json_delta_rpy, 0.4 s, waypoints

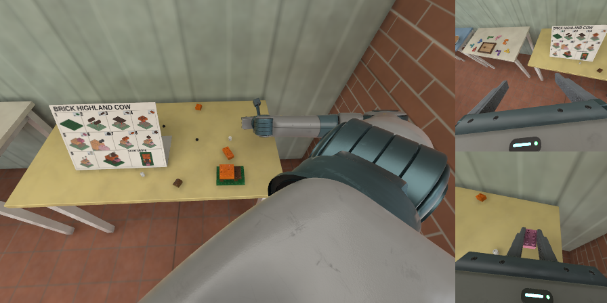R 514 -587 107, 61 -47 -64, -61 -80 0, 30. L 462 397 594, 68 -3 -73, -24 -95 -18, 128. Base. Head -43 55. Camera 106 -49 780, 42 -39 -82, -68 -73 0

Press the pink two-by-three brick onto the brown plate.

{"right": {"position": {"x": -53.9, "y": 78.2, "z": 14.9}, "rotation": {"roll": 0.3, "pitch": 0.3, "yaw": 31.9}, "grip": 0.00}, "left": {"position": {"x": 0.0, "y": -0.1, "z": 0.1}}, "head": {"pan": 0.2, "tilt": 0.0}}
